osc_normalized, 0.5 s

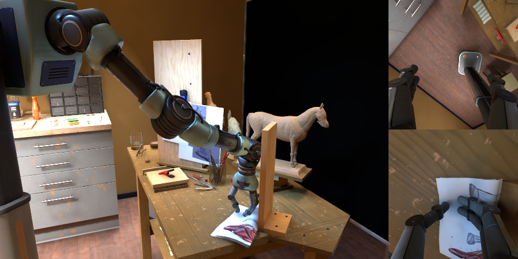R 387 -579 799, 0 8 -100, -4 -100 -8, 14, tips 0 -16 146, 12 16 147, -12 15 147. L 313 329 1297, 0 0 -100, 0 -100 0, 126, tips 0 75 145, 12 -74 147, -12 -74 147. Camera -561 -846 1353, 87 42 -25, 43 -90 -1

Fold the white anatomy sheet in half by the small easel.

[-0.004, 0.030, -0.009, 0.000, 0.000, 0.000, 0.65, 0.000, 0.000, 0.000, 0.000, -0.009, 0.000, 0.000, 0.000, 0.000, 0.000, 0.000, 0.000, 0.000, 0.000, 0.000, -1.00, 0.000, 0.000, 0.000, 0.000, 0.000, 0.000, 0.000, 0.000, 0.000]
